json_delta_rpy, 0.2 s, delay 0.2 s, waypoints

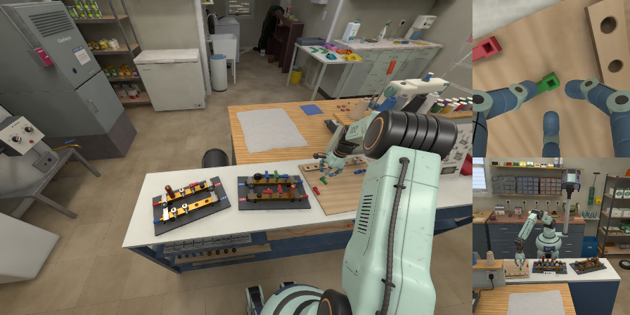R 494 -312 61, 0 0 -100, 68 -73 0, 33, tips 0 -25 147, 21 12 147, -21 12 147. Base. Head -6 47. Camera 51 202 715, 68 -7 -73, -11 -99 0

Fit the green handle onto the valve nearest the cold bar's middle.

{"arm": {"position": {"x": -2.0, "y": 0.2, "z": -28.0}, "grip": 0.24, "thumb": {"thumb_x": 0.0, "thumb_y": 0.6, "thumb_z": -0.5}, "index": {"index_x": 0.3, "index_y": 0.1, "index_z": 0.1}, "middle": {"middle_x": -0.3, "middle_y": 0.1, "middle_z": 0.1}}, "base": {"forward": 0.0, "left": 0.6, "turn_left": 0.0}, "head": {"pan": -0.1, "tilt": 0.0}}
